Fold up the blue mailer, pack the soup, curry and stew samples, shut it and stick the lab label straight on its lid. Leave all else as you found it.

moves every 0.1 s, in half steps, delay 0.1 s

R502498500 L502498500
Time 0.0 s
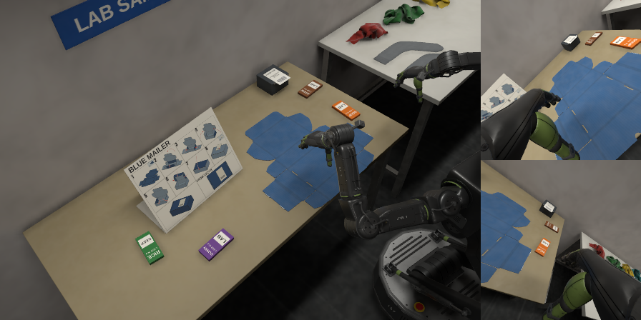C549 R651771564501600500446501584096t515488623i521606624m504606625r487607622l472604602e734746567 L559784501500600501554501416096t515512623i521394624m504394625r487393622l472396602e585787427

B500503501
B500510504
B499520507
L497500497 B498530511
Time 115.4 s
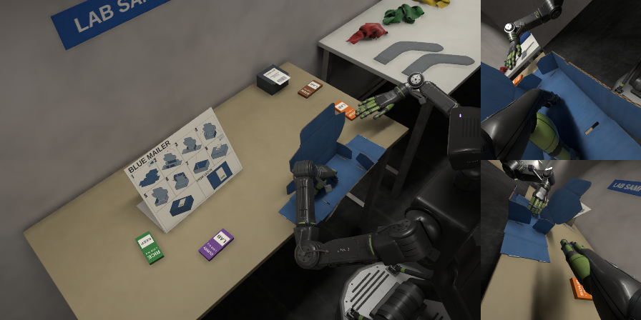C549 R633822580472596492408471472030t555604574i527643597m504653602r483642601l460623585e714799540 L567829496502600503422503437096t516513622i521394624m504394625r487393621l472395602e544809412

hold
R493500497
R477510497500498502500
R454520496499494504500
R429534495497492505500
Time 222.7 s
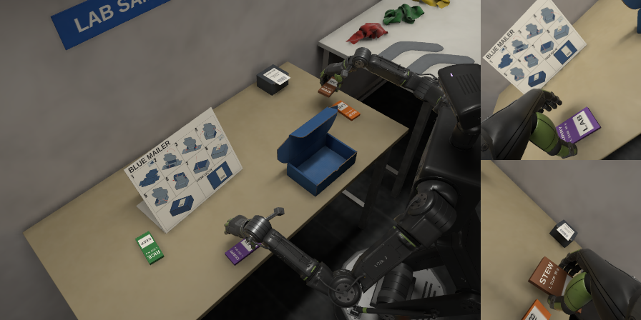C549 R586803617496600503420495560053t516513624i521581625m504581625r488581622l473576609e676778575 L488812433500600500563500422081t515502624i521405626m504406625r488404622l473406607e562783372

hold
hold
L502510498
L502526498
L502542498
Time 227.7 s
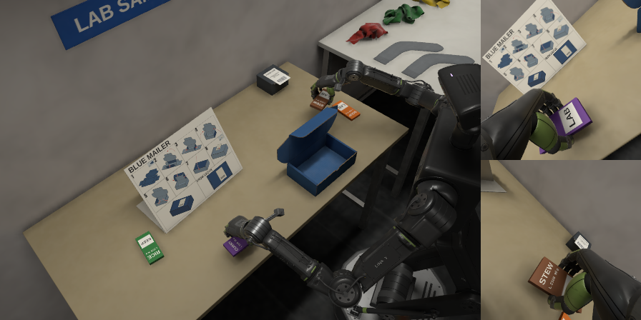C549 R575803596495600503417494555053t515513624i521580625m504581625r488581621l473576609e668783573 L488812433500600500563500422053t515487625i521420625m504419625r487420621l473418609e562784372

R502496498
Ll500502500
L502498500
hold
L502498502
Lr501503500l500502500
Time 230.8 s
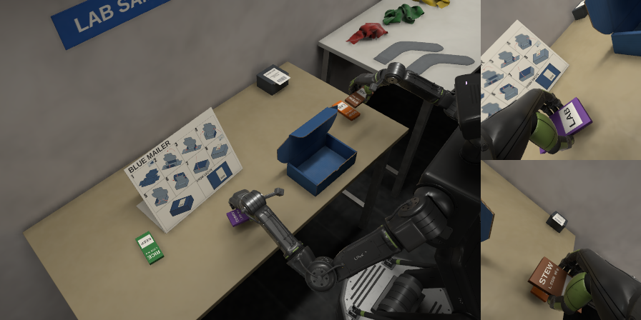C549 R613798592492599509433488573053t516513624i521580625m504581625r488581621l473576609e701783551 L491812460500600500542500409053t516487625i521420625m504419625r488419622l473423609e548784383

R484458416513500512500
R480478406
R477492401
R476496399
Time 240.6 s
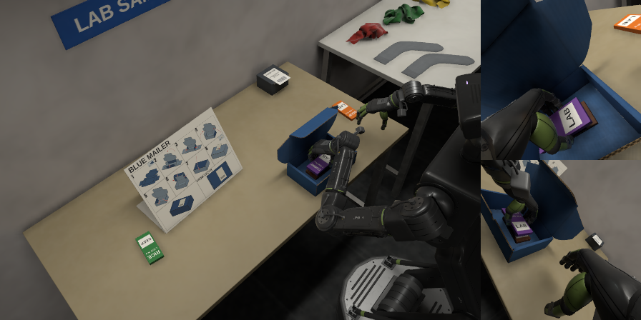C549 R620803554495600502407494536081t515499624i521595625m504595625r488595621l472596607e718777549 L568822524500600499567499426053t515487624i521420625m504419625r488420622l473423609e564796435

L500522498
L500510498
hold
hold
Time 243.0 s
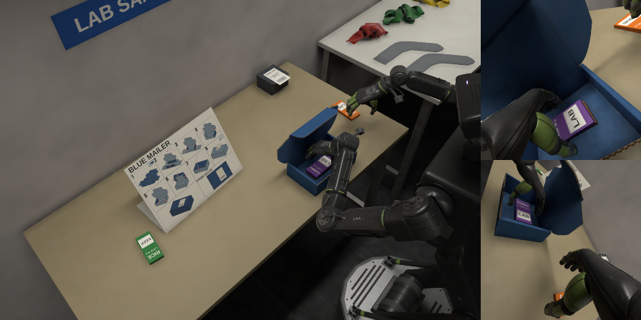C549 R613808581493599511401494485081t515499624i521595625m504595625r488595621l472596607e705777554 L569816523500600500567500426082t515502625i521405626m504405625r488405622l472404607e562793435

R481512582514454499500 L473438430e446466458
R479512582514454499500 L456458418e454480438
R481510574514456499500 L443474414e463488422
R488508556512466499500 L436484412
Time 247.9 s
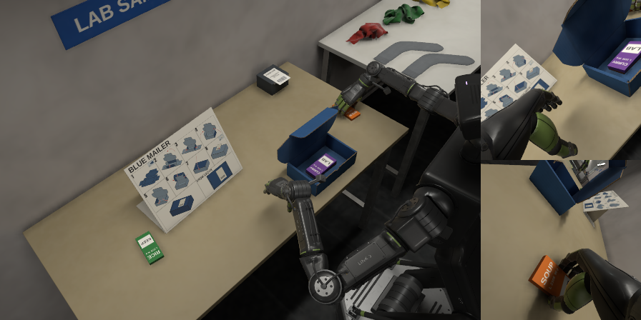C549 R607830607485597519420500440053t516512625i521580625m504580626r488576622l473590609e675776556 L523803466497600505548505413082t515502625i521405626m504405625r488405622l472404606e549775369

Rr500496499
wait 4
R502496498
R502482498
R502464498t499520497
R501438496
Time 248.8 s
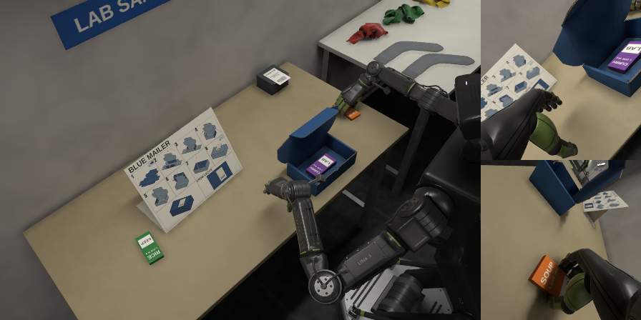C549 R607828607485597519420500440053t516512625i521579625m504580626r487575621l473590609e676776556 L523803466497600505548505413082t515502625i521405626m504405625r488405622l472404606e549775369

R503416493500502502500
R500404482497508507500
R501402467492516512500
R501406457490522519500
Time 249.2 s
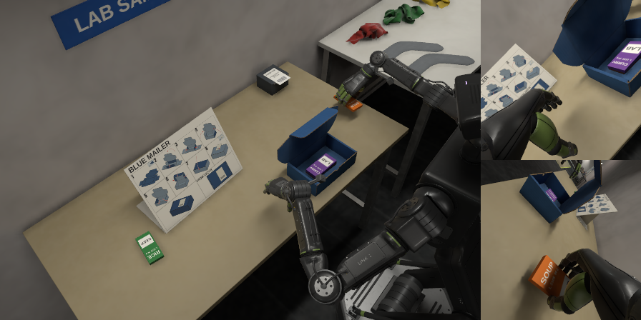C549 R607810604483597519418496443053t516512625i521579625m504580626r487575621l473590609e684774558 L523803466497600505548505413082t515502625i521405626m504405625r488405622l472404606e549775369

R499410449488528521500e567504496
R500426441490532519500
R498448433493536514500
R495472428495542507500
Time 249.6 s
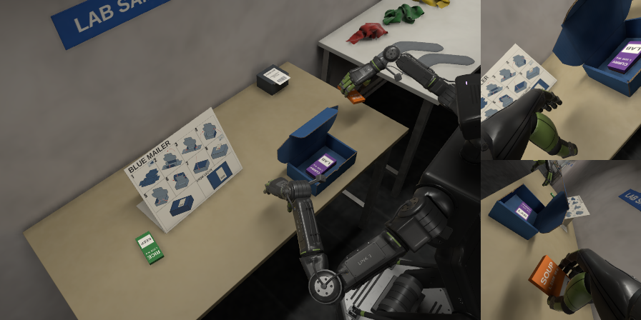C549 R606794594474595517410483461053t516512625i521579625m504580626r487575621l473590609e696774557 L523803466497600505548505413082t515502625i521405626m504405625r488405622l472404606e549776369

R491490422497546503500
R491498418498548502500t498520497l500499500 L500498498
R491498418498548502500
R491496420498546500500
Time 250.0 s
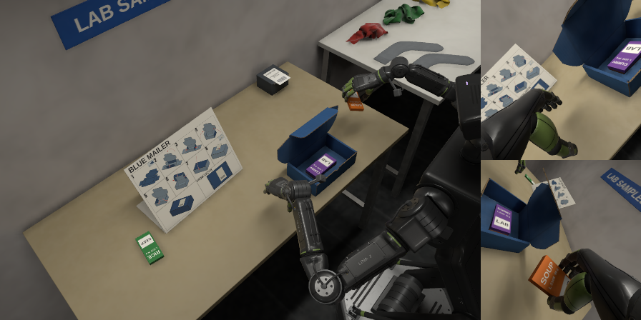C549 R604791576479595525402479498053t515512624i521579625m504580626r487575621l473589609e707776553 L523803466497600505548505413082t515502625i521405626m504405625r488405622l472404606e549776370

R491498422498548500500l500498500
R490498424500550500500
R490500424500548498500
R491510430494546493500
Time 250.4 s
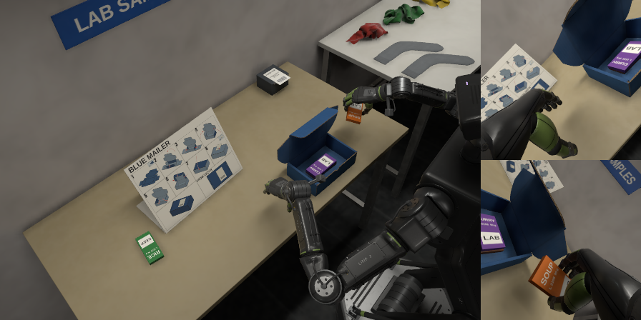C549 R602791559489595530408479533053t515511624i521579625m504580626r487575621l473587609e694785552 L523803466497600505548505413082t515502625i521405626m504405625r488405622l472404606e549776370

R491524439489544488500m501493498l500499500
R490536443488544482500
R491540447486540481500e409512479
R493534457486530483500i499490499l500499500e441454521
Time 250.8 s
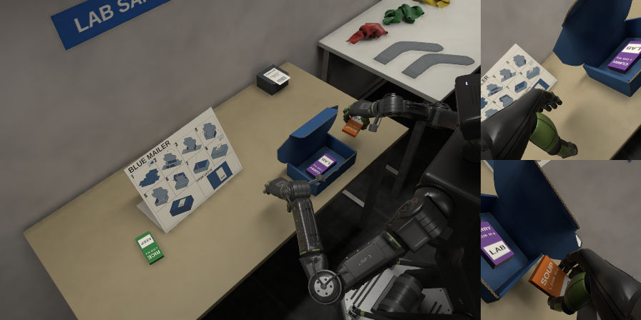C549 R601797545507597523423490563053t515511624i521579625m504580625r488575621l473586609e673790547 L523803466497600505548505413082t515502625i521405626m504405625r488405622l472404606e549776370

R498524472491522488500e464420543
R504512491496514493500e484444530
Re494478510
Rl500499500
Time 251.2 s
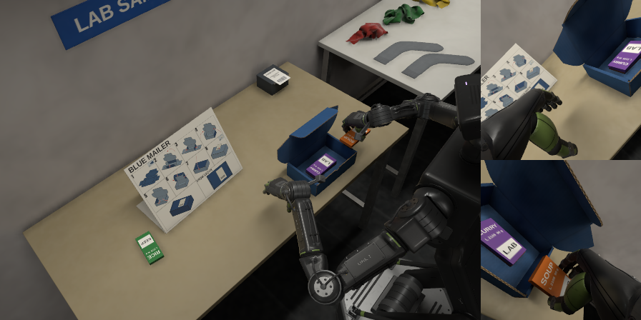C549 R600802540518597517433499574053t515511624i521579626m504580625r487575621l473585609e669779553 L523803466497600505548505413082t515502625i521405626m504405625r488405622l472404606e549775370

hold
R502498500
hold
R502498502t500520497l500499500
hold
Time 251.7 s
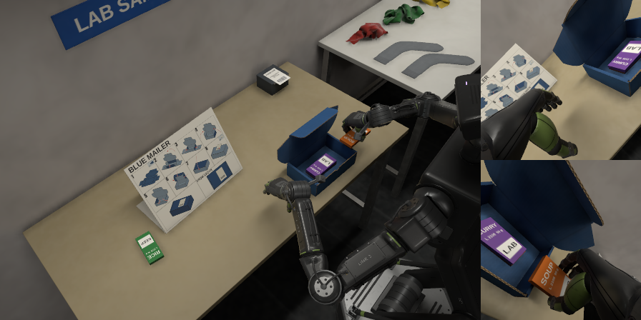C549 R600802540518597516433500574053t515511624i521579626m504580625r487575621l473584609e669779553 L523803466497600505548505413082t515502625i521405626m504405625r488405622l472404606e549775369

R504498501
hold
hold
R502498500
R492500493
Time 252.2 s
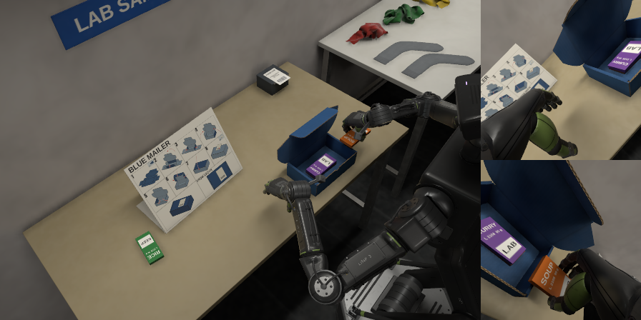C549 R600802540518597516433500574053t515511624i521579626m504580625r487575621l473583609e669779553 L523803466497600505548505413082t515502625i521405626m504405625r488405622l472404606e549775370

R475502481e465498491
R451504463e440492486
R429508448e417490475
R418512442500500500500e410496460
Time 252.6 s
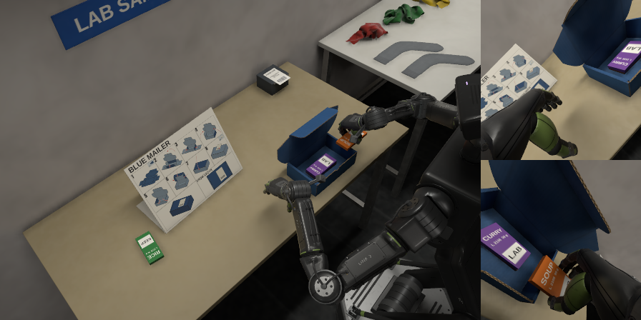C549 R592804535518597516433500574053t515511624i521579626m504580625r487575621l473583609e657778550 L523803466497600505548505413082t515502625i521405626m504405625r488405622l472404606e549776370

R416516442e414502451
R422526449e428504450
R431540464e444496461
R447550483e464490477
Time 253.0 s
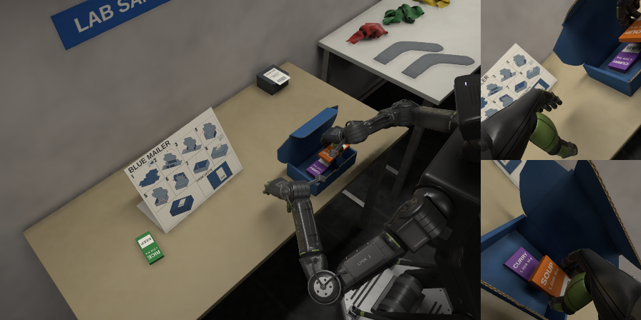C549 R573809523519597516433500574053t515511624i521579626m504580625r487575621l473583609e641778540 L522803466497600505548505413082t515502625i521405626m504405625r488405622l472404606e549775370

R469556499
R487550505
R498536502
R504518501
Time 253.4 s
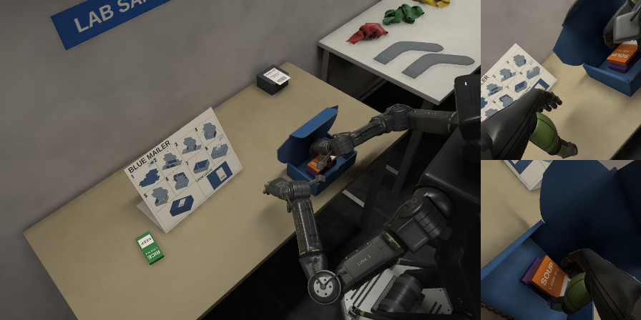C549 R567820522518597516433500574053t515511624i521579626m504580625r487575621l473583609e639779538 L523803466497600505548505413082t515502625i521405626m504405625r488405622l472404606e549776370

hold
hold
hold
hold
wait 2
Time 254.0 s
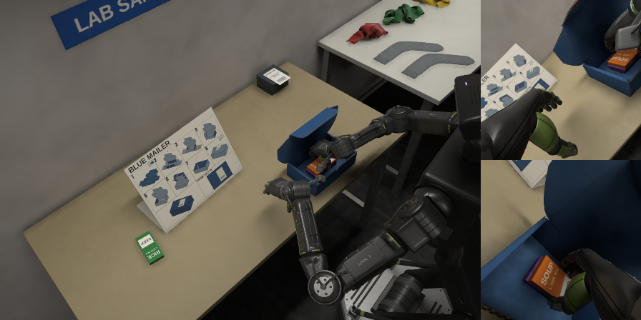C549 R567822522518597516433500574053t515511624i521579626m504580625r487575621l473583609e640781537 L523803466497600505548505413082t515502625i521405626m504405625r488405622l472404606e549775370

R502496502
hold
Rm500494499l500499500
hold
Rt500515498i500493499m500495499r501497500
Rt500505500i500497500m500498500r500499500
Rt500499500i500501500m500501500r500501500l500502500
Rt500497500i500503500m500503500r500504500l500504500
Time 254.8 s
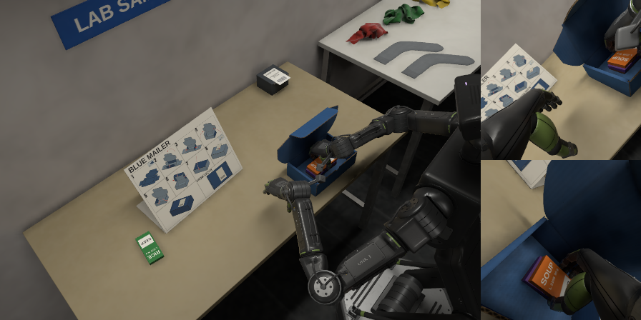C549 R567822522518597516433500574055t515510624i521580626m504580626r488575622l473583609e640781537 L523803466497600505548505413082t515502625i521405626m504405625r488405622l472404606e549775370

Rt500495500i500505500m500505500r500506500l500505500
Rt500486500i500515500m500514500r500518500l500510498
Rt500490500i500513500r500517500
hold
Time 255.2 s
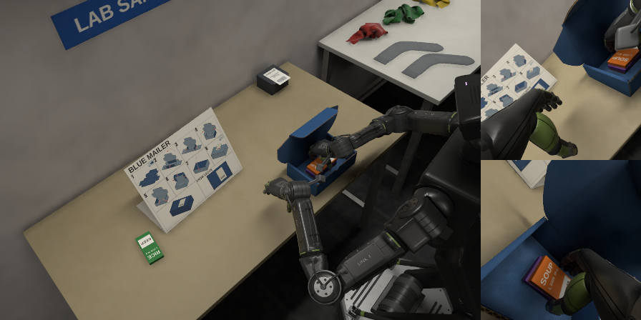C549 R567822522518597516433500574080t515498625i521593626m504593626r487592622l473593608e640781537 L523803466497600505548505413082t515502625i521405626m504405625r488405622l472404606e549775370

Rl500503499
Rt500501500
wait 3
R504492499
R506484499
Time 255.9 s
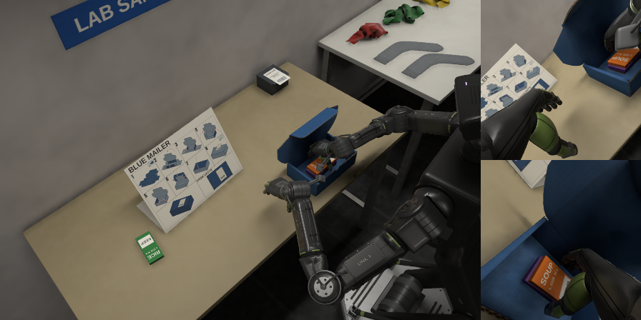C549 R567822522518597516433500574082t515499624i521595626m504595626r487596622l472596606e640780537 L523803466497600505548505413082t515502625i521405626m504405625r488405622l472404606e549775370

R512458499
R524436499e499462523
R549432508e513450540
R570438522e534452552
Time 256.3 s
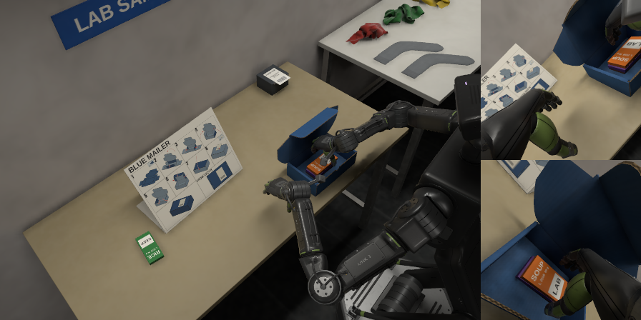C549 R572810522517597517433499574082t515499624i521595626m504595626r488596622l472596606e641774543 L523803466497600505548506413082t515502625i521405626m504405625r488405622l472404606e549775370

R581456536e554446562
R588472548e572434566
R590484556e584442560
R586490557e592466546
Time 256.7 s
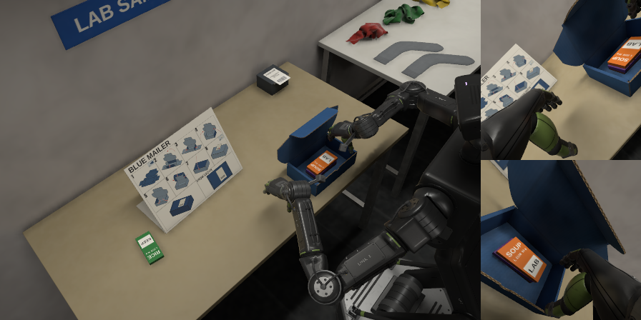C549 R590803532517597517433499574082t515499624i521595626m504595626r488596622l472596606e657761556 L523803466497600505548506413082t515502625i521405626m504405625r488405622l472404606e549775370

R569492546
R550492532
R526496517
R510498506
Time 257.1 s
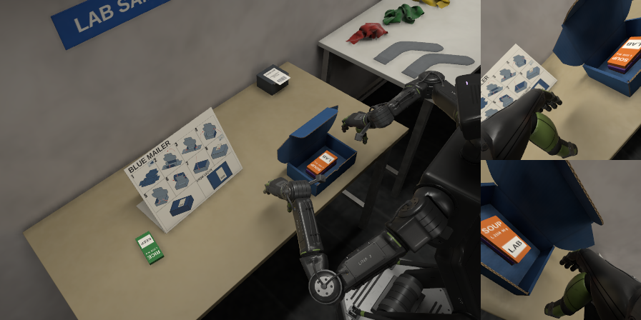C549 R602802540518597516433500574082t515499624i521595626m504595626r488596622l472596606e670759561 L523803466497600505548505413082t515502625i521405626m504405625r488405622l472404606e549775369

hold
hold
B500501499
B496505489
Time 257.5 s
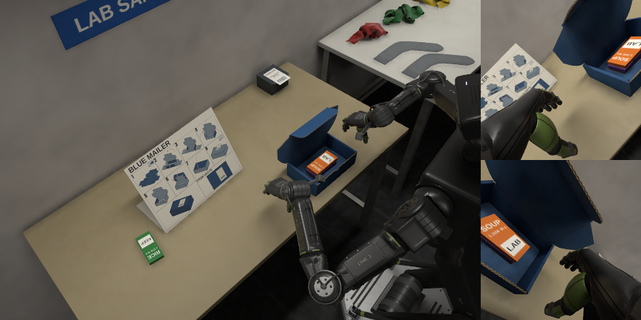C549 R602802540518597516433500574082t515499624i521595626m504595626r488596622l472596606e670759561 L523803466497600505548505412082t515502625i521405626m504405625r488405622l472404606e549775370

B490512473
B485517462
B485517463
B490512476
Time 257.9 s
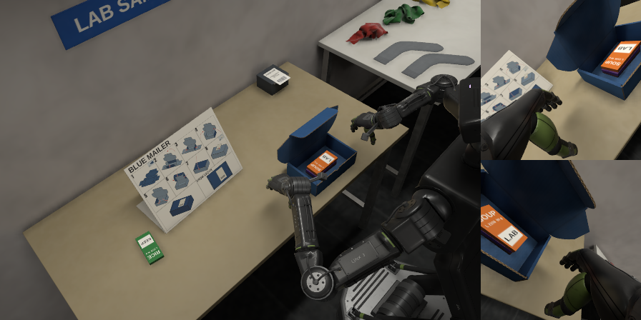C549 R612802536519597514440500580082t515499624i521595626m504595626r488596622l472596606e682759551 L526803470498600505539506408082t515502625i521405626m504405625r488405622l472404606e542775372

hold
hold
hold
hold
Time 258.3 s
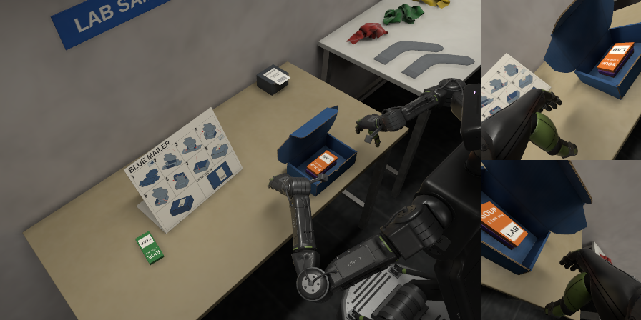C549 R613803536520597514442500581082t515499624i521595626m504595626r488596622l472596606e684759549 L526804472498600505538505408082t515502625i521405626m504405625r488405622l472404606e541776373

hold
hold
hold
hold
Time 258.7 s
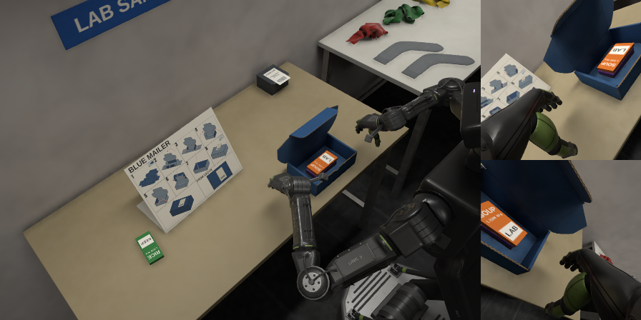C549 R613802535520597514442500581082t515499624i521595626m504595626r488596622l472596606e683759549 L526803471498600505538506408082t515502625i521405626m504405625r488405622l472404606e541775372

hold
hold
R500492510493500508500t500510500i500490500m500490500r500489500l500491503 L498490509505496493500t500490500i500509500m500511500r500510500l500509503
R494484522487500517500t500512500i500489500m500489500r500488500l500489503 L493480516511494483500t500488500i500510500m500512500r500512500l500511503
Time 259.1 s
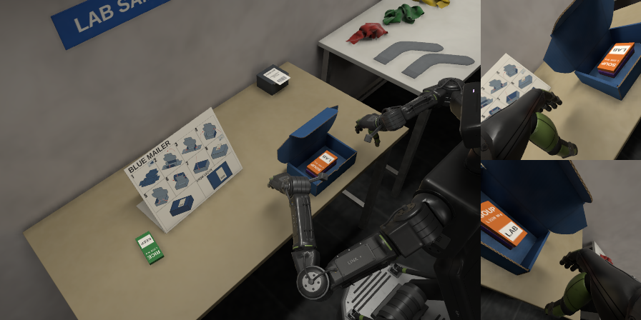C549 R612802536518598512442500581077t515501625i521593626m504593626r488593622l473594607e685759549 L526803472500600506539506408077t515500625i521407626m504408626r488407622l472406607e541776373

R489478535479498527500t500511500i500490500m500488500r500488500l500490502 L487470527516490472500t500489500i500510500m500512500r500511500l500510502
R487472544473498535500t500510500i500490500m500489500r500490500l500495500 L481466537521486465500t500490500i500510500m500505500r500510500l500505500
R486470550470498539500t500501500i500499500m500499500r500496500l500496500 L480464541525484462500t500492500i500509500m500505500r500505500l500504500
R485470552470498539500t500508499i500496499m500498499r500496500l500495500 L480462539525484462500t500497500i500504500m500505500r500504500l500504500
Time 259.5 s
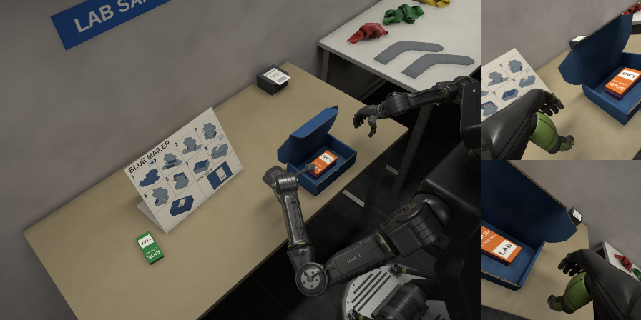C549 R609797543498600496441501581051t515513625i521580626m504579626r488579622l473583609e696758549 L523797479520596520548508412053t515487625i521420626m504419626r488420622l472417609e541777377

R484470550472498539500t500503500i500496500m500497500 L482464539525486462500t500497500i500503500r500502500l500504500
R484470548472498539500t500504500 L482466539525486462500i500503499m500501499
R482472549470498539500t500505500i500497500m500497500 L481466537525484462500t500491499i500506499m500502499
R482472549470498539500t500499500i500499500e527502492 L481466537525484462500t500499500i500500499m500501500
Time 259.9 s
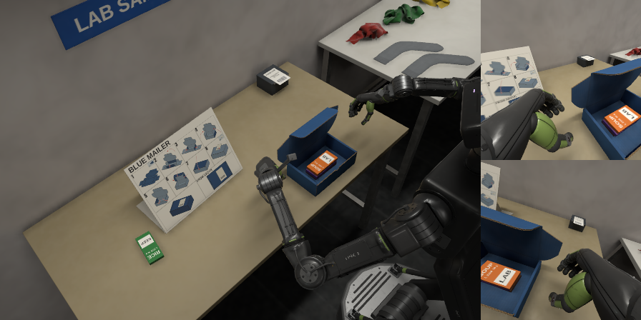C549 R603790555466590471439502579043t515518624i521576626m504577626r488577622l473579609e711759546 L519788490547578542561506421042t515481624i521426625m504424625r488423622l473421609e541781386

R484472548470498539500t500499500e519504494 L482466539523486462500i500498501m500500501
R484474548472498539500e511514494 L484468538523486462500
R482476549472500539500e495520497 L488474529518488470500i500499500
R481476545471500537500 L492482520514490479500
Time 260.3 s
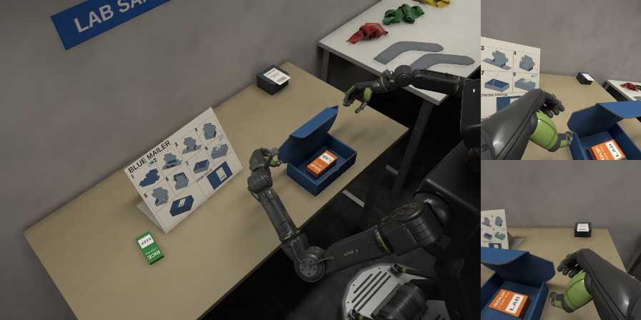C549 R599785564446571455437502578044t515518624i521576626m504576625r488577622l473579609e713760545 L516781498559557557569501427043t515482625i521424626m504424626r488423622l473421609e542784392

R485480536476500532500 L496490509
R491484523484500522500 L500496500502498498500
R496490511492500512500 L502496498
hold
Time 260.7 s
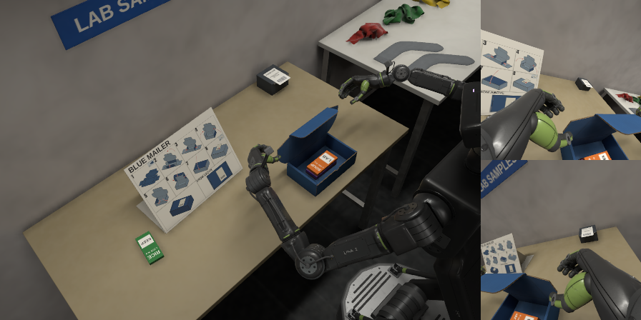C549 R595780572433550445437500577044t515518624i521576626m504576625r488577622l473579609e710766545 L515779500561550561571499430043t515482625i521424625m504424626r488423622l473421609e542785394

hold
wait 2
R499500496
R499500494
hold
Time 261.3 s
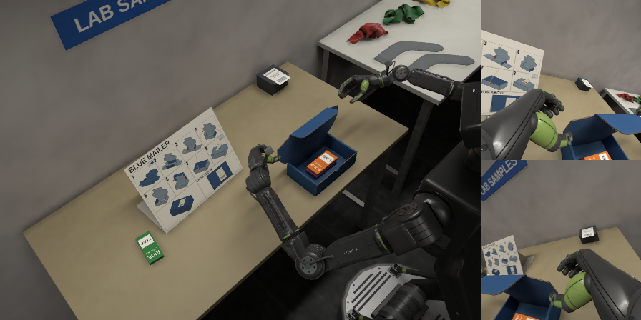C549 R595781571433550445437500578044t515518624i521576626m504576625r488577622l473579609e710766545 L515779500561550561571499430043t515482625i521424625m504424626r488423622l473421609e542785394

hold
hold
R494502491t500505500i500494500m500495500r500495500l500496500 L510504506t500495500i500504501m500506500r500505500l500504500
R482510483 L517510515
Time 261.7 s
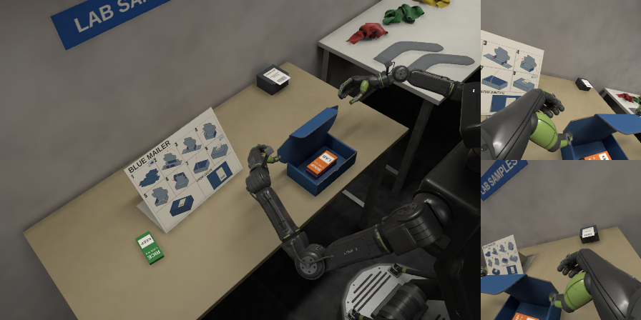C549 R594781571433550445437500578041t515518624i521575626m504575625r488576622l473578609e710766545 L516780501561550561571499430041t515481625i521425625m504425626r488424622l473422609e542786395

R470518474t500505500i500494500m500495500r500495500l500496500 L526518525t500495500i500505500m500506500r500505500l500505500
R465524469t500504500i500494500m500495500r500495500l500496500 L531524530t500495500i500507500m500506500r500505500l500505500
R467522468t500504500i500494500m500495500r500495500l500496500 L531524530t500495500i500507500m500506500r500505500l500505500
R474518473t500504500i500494500m500495500r500495500l500495500 L525518523t500495500i500506500m500506500r500505500l500505500
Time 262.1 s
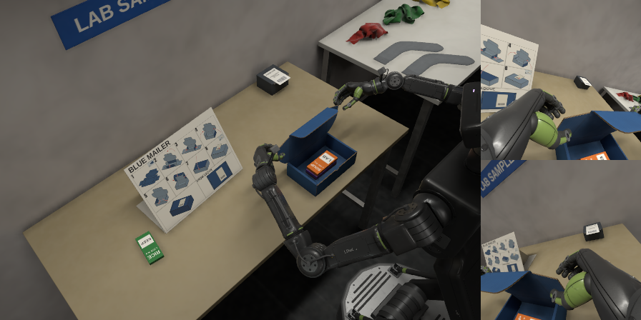C549 R587786565433550445437500577028t515524624i521566626m504568625r488569622l473572609e705769545 L522785507561550561571499430027t515474625i521433626m504433626r488431622l473429609e545789398

R484510483t500504500i500494500m500495500r500495500l500495500 L519510514t500495500i500507500m500506500r500506500l500505500
R494504491t500504500i500494500m500495500r500495500l500495500 L510502506t500495500i500507500m500506500r500506500l500505500
Rt500505500i500494500m500495500r500494500l500495500 L504500499t499495500i500507500m500506500r500506500l500505500
R502498498t500505500i500493500m500495500r500494500l500495500 Lt499495499i500507499m500506499r500506500l500505500
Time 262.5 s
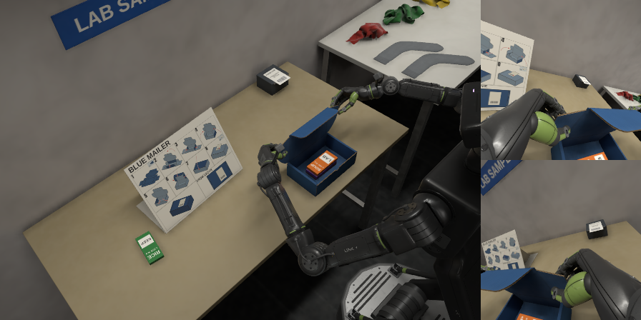C549 R584788563433550445437500577018t515528625i521560626m504562625r488563622l473567609e704770545 L524786510561550561571499430014t516469625i521440626m504440626r488438622l473434609e545790399

Rt500505500i500493500m500495500r500494500l500494500 Lt500495499i500507499m500506499r500506500l500505500
Rt500505500i500493499m500495500r500494500l500494500 Lt500495500i500506500m500506500r500506500l500505500
Rt500505500m500495500r500494500l500494500 Li500505500m500505500r500506500l500505500
Rt500505500m500495500r500494500l500494500 Lt500496501r500505500l500505500
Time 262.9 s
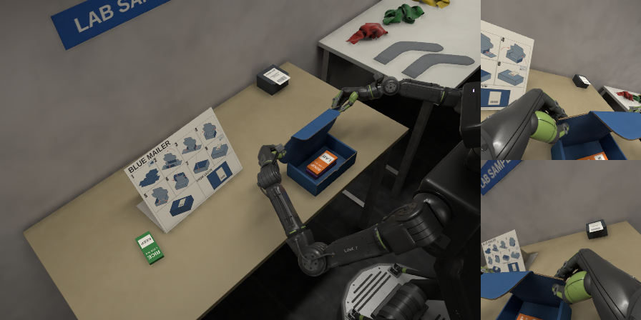C549 R584788563433550445437500577003t515535625i521552626m504555626r488555622l472559609e704770545 L524787510561550561571499430001t515464625i521448626m504447626r488446622l473441609e546790399

Rt500505500i500499500m500495500l500494500 Lt500497499i500503499m500501499r500507499l500510500
Rt500504498i500497499m500500499r500498499l500492500 L502498500t501492496i500504498m500501498r500502499
Rt501508497i500494498m500500499r500497499 Lt501488494i499506497m500502498r500502499
Rt501511495i499492497m500499498 Li499505498r500502499
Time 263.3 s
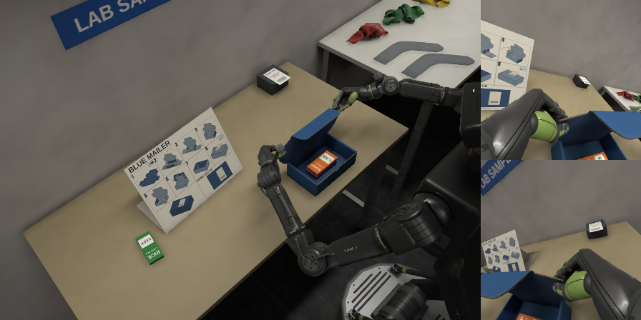C549 R584788563433550445437500577001t515537625i521551626m504553625r487552622l472551610e704770545 L524787510561550561571499430000t515464624i521449625m504448625r487449622l472450610e546790399

Rt501511496i499493497 Lt501488496m500503499r500502499
Rt501511496i499492497m500498499r501497499 Lt501489497r501502499
Li500506498
hold
R502496500 L501496496
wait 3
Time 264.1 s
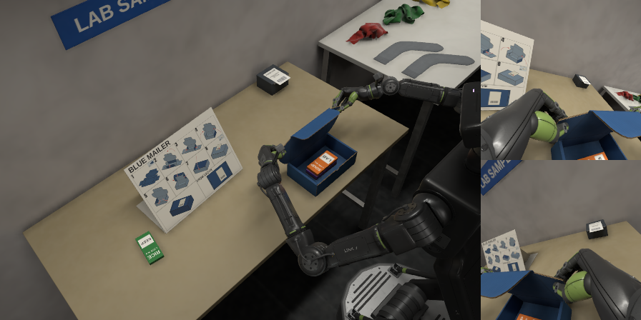C549 R584788563433550445437500577000t515537624i521551626m504552624r488551622l472549610e704770545 L524787510561550561571499430000t515463624i521449626m504448625r488448622l473451609e546790399

R505496497500508498500 L503498495500494500500
R509498492500516498500 L509498492500484500500
R511498485500524500500 L514496487500476502500
R512498479500528500500 L517498486500472502500
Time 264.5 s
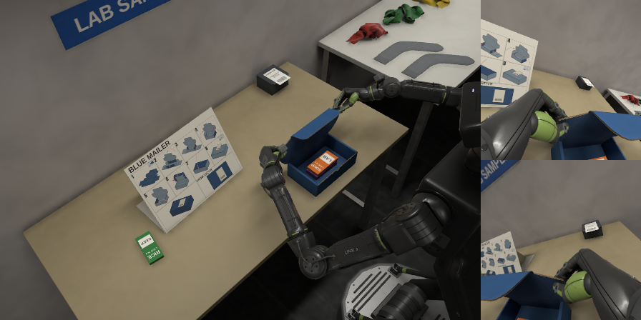C549 R585788562429551451443501582000t515537624i521550625m504552624r487552623l472549610e706768545 L525787509556550566577499436000t515463624i521450625m504448625r488448622l473451609e546791397

R509500477500532502500 L518498488500468500500
R508500478500534502500e503554477 L520498489500466500500
R505500476498536500500t501511497r501495498e493560475 L523500493502466500500
R503500477498536500500 L525500495502466500500
